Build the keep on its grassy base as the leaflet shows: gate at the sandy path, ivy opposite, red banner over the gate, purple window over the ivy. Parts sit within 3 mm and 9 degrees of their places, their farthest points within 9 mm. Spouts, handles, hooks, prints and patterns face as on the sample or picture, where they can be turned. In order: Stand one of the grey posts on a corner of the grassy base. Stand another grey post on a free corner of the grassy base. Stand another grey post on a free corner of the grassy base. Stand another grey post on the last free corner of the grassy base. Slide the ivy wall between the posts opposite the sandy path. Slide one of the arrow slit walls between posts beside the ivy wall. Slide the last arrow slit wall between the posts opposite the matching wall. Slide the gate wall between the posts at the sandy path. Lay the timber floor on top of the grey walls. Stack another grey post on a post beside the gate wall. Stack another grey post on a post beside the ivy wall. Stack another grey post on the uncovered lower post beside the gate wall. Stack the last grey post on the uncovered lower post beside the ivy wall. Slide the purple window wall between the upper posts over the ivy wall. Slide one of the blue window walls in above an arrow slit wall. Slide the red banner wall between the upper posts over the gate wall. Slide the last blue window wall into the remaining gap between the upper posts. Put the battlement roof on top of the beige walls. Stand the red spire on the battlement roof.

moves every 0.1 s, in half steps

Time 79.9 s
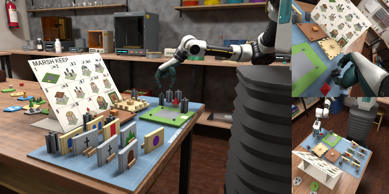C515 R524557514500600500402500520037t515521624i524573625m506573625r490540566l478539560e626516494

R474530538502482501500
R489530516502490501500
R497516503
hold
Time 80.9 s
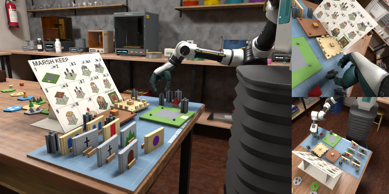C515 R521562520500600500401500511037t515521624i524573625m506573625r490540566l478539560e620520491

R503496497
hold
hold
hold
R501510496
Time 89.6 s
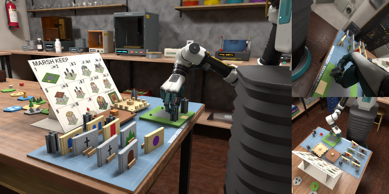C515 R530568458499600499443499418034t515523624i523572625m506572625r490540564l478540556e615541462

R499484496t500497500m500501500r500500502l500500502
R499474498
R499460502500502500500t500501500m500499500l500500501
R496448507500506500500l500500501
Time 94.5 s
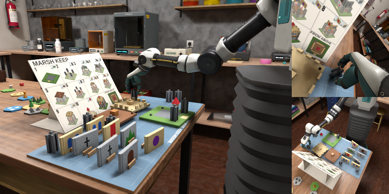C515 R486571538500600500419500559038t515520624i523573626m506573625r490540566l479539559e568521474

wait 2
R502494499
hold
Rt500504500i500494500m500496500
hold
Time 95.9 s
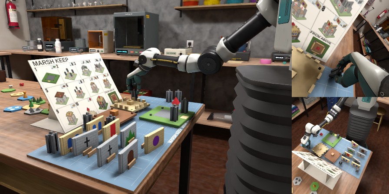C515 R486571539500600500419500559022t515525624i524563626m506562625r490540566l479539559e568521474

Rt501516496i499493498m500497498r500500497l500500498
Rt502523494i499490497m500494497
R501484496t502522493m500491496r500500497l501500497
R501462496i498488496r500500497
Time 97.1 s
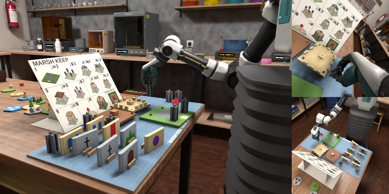C515 R508556512500600501417499555018t515529624i524562625m506563625r490541558l478541552e596536471

R567504414498496499500
R564512417499496498500
R553524432r499501499
R531534459500498500500
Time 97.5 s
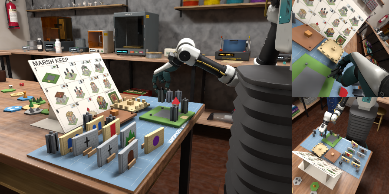C515 R520560497500600500415500553018t515529624i524562625m506563625r490542557l478541551e611541462

R511530483500498500500
hold
R501502498
hold
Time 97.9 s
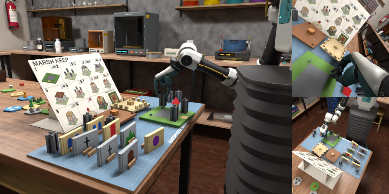C515 R521564496500600500415500553018t515529624i524562625m506563625r490542556l478541551e613542460

hold
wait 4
R499498498
R498498499
R498498499
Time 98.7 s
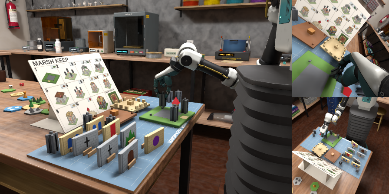C515 R521564496500600500415500553018t515529624i524562625m506563625r490542556l478541551e613542459

hold
hold
R500498500498504501500
R499500502497508503500
R499502502
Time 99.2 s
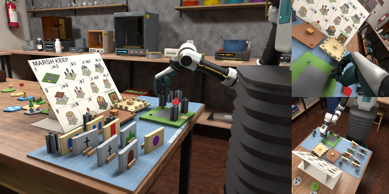C515 R521564496499600499417500555018t515529624i524562625m506563625r490542556l478541551e613542460

R498502499
R499504498500502500500
R501506498
R501510498
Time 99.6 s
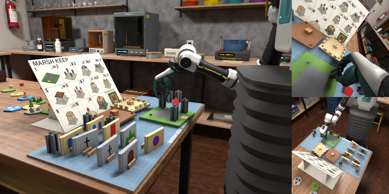C515 R520565496499600499417500556018t515529624i524562625m506563625r490542556l478541551e613542459

R501514498
R501516496
hold
hold
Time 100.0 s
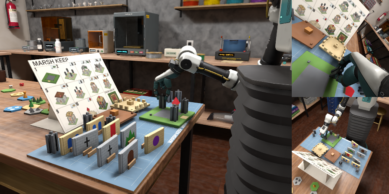C515 R520567496498600499417499556018t515529624i524561625m506563625r490542556l478541551e614543458

hold
R501518498
R501524496
R503522497
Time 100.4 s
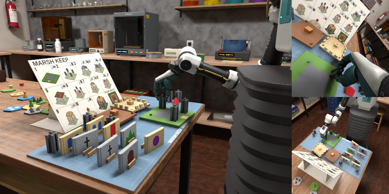C515 R520568496498600499417499556018t514529624i524561625m506562624r490542556l478541551e614543458

R503522497m500492497r500501499
R501522498
hold
hold
R501514498t502516496i499492498m499494498
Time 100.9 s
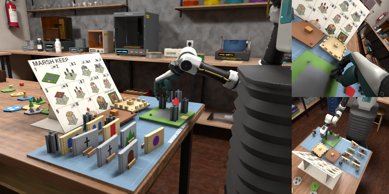C515 R520568496498600499417498556017t515529624i523561625m507562624r490543556l478541551e614543458

R501508498t501505499i500497499m500498499
R500502500t500499500i500501500m500501500
R500498500t500497500i500503500m500503500
R501496498t500496500i500505500m500505500
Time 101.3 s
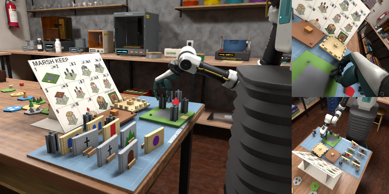C515 R520567496499600499417500556023t515526624i524563625m506564624r490543556l478541551e614543459

R499494498t500492500i500510500m500509500r500498504l500499503
R499486498t500492500m500507501r500499504
R499474498t500496500r500498507l501498506
R499460496500496500500t500500501l501499503
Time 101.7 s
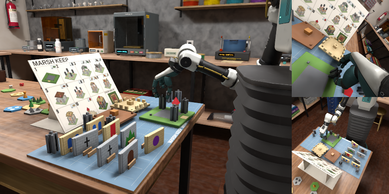C515 R520564496499600499417500556038t515519624i524572625m506572625r490541561l478540555e613542459

R496452493500492500500t500502500m500501500r500500504
R482460478500480500500r500500502l500500502
R467474463500470500500r500500502
R461488455500466500500r500500502
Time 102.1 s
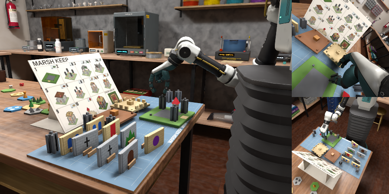C515 R516557491499600499409500541037t515521624i524573625m506573625r490540565l478539558e608542460

R461492455500464500500l500500502
R461494455500462500500r500500501
R461496455500462500500
R461498455500464500500l501500501
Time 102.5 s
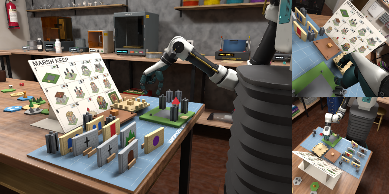C515 R507557482500600498401500514037t515521624i524573625m506573625r490540566l478539559e599543455

R462498453500464500500
R462498453502464501500
R461498455502464501500
R461498455500464500500
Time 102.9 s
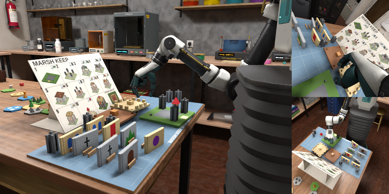C515 R499557472500600499401500487037t515521624i524573625m506573625r490540566l479539560e588543449

R463498456500464500500
R464496454499464502500
R464496454499464502500
R462496453500464500500
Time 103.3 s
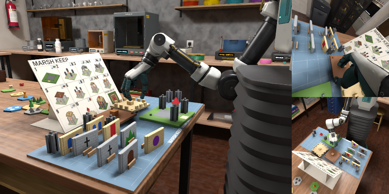C515 R490557463500600499408500461037t515521624i524573625m506573625r490540566l479539560e578540444

R461496455500464500500
R463498456500464500500
R463498456500464500500
R464496454499464502500
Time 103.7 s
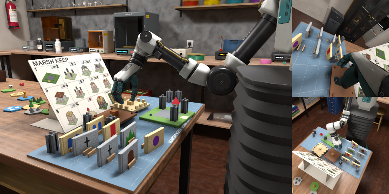C515 R482557453500600499422500437037t515521624i524573625m506573625r490540566l479539560e567535440

R463496456501464502500
R463498456502464501500
R462500453500464500500
R465504456500466500500
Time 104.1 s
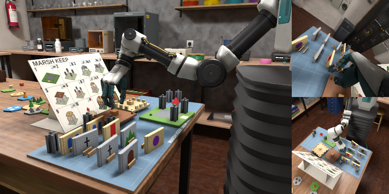C515 R473558444500600500442500418037t515521624i524573625m506573625r490540566l479539560e557528437

R468508461500468500500
R479514473499476502500
R489518482499486502500
R498512493500494500500
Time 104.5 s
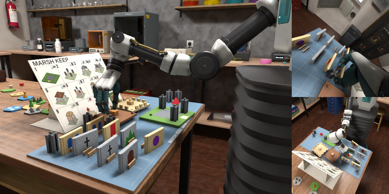C515 R469562439500600499456500410037t515521624i524573625m506573625r490540566l479539560e550522435

hold
hold
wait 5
R503496497
hold
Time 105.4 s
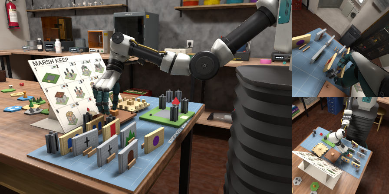C515 R469562439500600499456500410037t515521624i524573625m506573625r490540566l479539560e550521435

hold
hold
R501510498
R502522499502498501500
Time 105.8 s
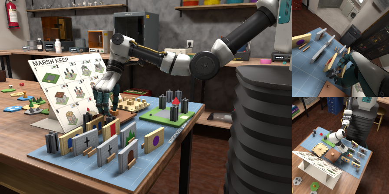C515 R469564439500600500456500410037t515521624i524573625m506573625r490540566l479539560e550522435

R502530499
R501534496
R501528498
R502518499
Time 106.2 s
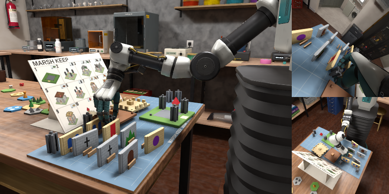C515 R469571439500600500457500410037t515521624i524573625m506573625r490540566l479539560e551522435

hold
hold
R501496498
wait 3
Rt500505500i500496500m500495500
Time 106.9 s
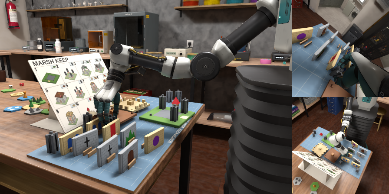C515 R469571439500600500457500410036t515521624i524573625m506573625r490540566l479539560e551522436

hold
Ri500496500m500495500
Rt500504500i500495500m500495500
Rt500504500m500495500
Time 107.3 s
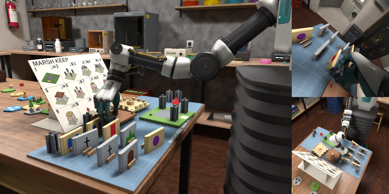C515 R469571439500600500457500410024t515527624i524567625m506566625r490540566l479539560e551522436

Ri500495500m500495500
Rt500501500i500495500m500498500
Rt500499500i500495500m500501500
Rt500508498i499498499m500496498r500500499l500500499
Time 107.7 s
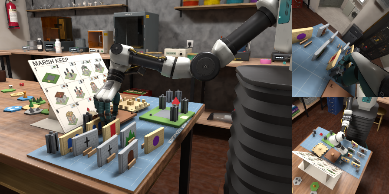C515 R469571439500600500457500410022t515526625i524563626m506564625r490540566l479539560e551522436

Rt501517495i499495498m499492497r500500497l500500497
Rt502517495
Rr500500497l501500497
R501484496i499494498r500500497l501501498
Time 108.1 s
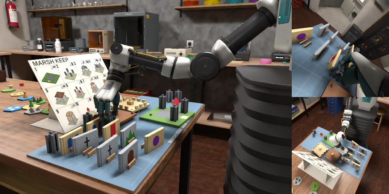C515 R469571439500600500457500410019t515530624i524564625m506564625r490540563l479539556e551522436

R501464496t501514496i499493498l501501498
R501436498500506500500r500500497l500500498
R501410502500514500500l500500498
R500396506500520500500r500501497l500500498
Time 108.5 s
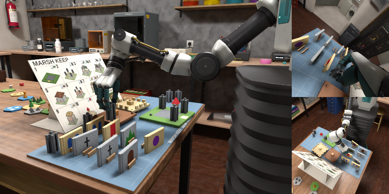C515 R469556439500600500451500413019t515530624i524563625m506563625r490540560l479540554e551522435

R498390514500524500500
R496394526500524500500t501516496i499492498m500491497r500501498l500501498
R494398542500524500500t501514496i499493498m500492497r500501498
R491414560500524500500
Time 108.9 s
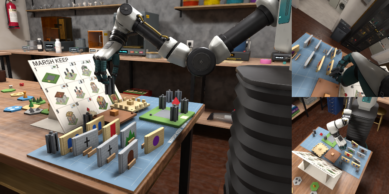C515 R468534447499600500436500424019t515529624i524563625m506563625r490542557l478541552e548519438

R487434578500522500500m500493497r500501499l500501499
R487456592501522498500i499494498r499501499
R489478599500520500500
R492490604500520500500
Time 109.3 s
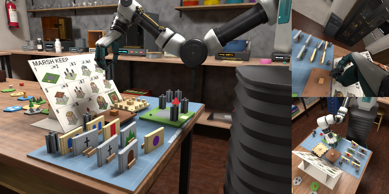C515 R465527467500600500424500435019t515529624i524563625m506563625r490542556l478542551e545512452

R499496608500522500500
R508496607502524501500
R518496601502524501500
R527494600501524502500
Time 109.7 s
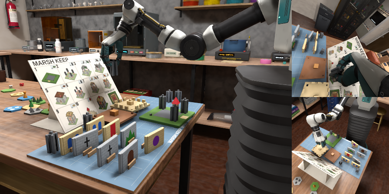C515 R467526491500600500414500449019t515529624i524563625m506563625r489542556l478542551e548507465

R540496597499524502500
R554498591500524500500t501514496
R564496586502524501500
R573496576502524501500
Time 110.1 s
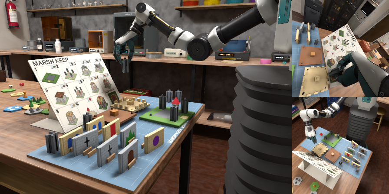C515 R479527511500600500406500466019t515529624i524563625m506563625r489542556l478542551e558508478

R582496568500524500500
R589498564500522500500
R591498558500520500500
R595504553500520500500
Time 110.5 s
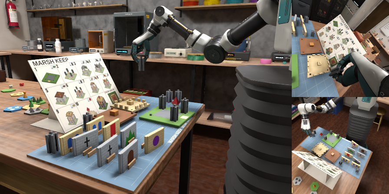C515 R498527526499600500402500482019t515529624i524563625m506563625r489542556l478542551e579511491

R595514547500520500500
R589534539500520500500
R576556533500522500500
R558574523500522500500
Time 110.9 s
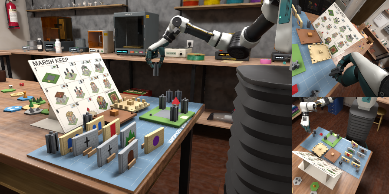C515 R516537534500600501400500498019t515529624i524563625m506563625r489542556l478542551e607507501

R537588515500522500500
R521582506498520499500
R510566503501516498500
R504540501502510499500
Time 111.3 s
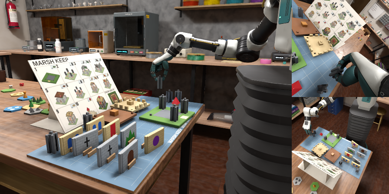C515 R520554536500600500401500511019t515529624i524563625m506563625r489542556l478542551e615511499

R501516496500504500500
hold
R501496498
hold
B500502500
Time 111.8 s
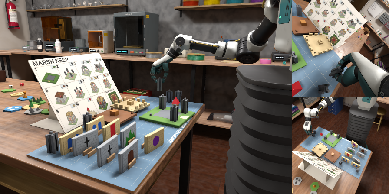C515 R520555536500600500401500512019t515529624i524563625m506563625r489542556l478542551e615513498

B500509500
B501519499
B501529499
B501537499
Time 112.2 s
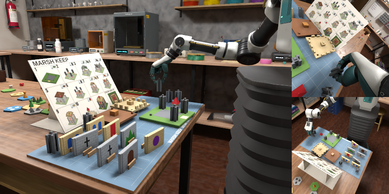C515 R518555530500600500401500512019t515529624i524563625m506563625r489542556l478542551e613513491

B502546499
B503552498
B502558498
B502563498
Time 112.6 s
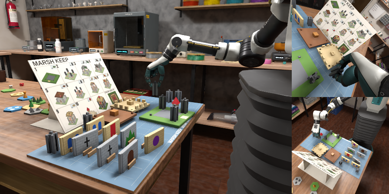C515 R512555508500600500401500513019t515529624i524563625m506563625r489542556l478542551e606513469

B503565498
B503567498
B502568498
B502566498
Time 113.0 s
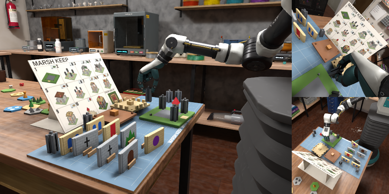C515 R503555480500600500401500513019t515529624i524563625m506563625r489542556l478542551e598513441

B503562498
B502560498
B502554498
B502547499
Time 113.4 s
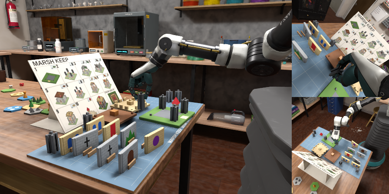C515 R496555456500600500401500514019t515529624i524563625m506563625r489542556l478542551e590513416

B502539499
B501531499
B500521499
B500511500
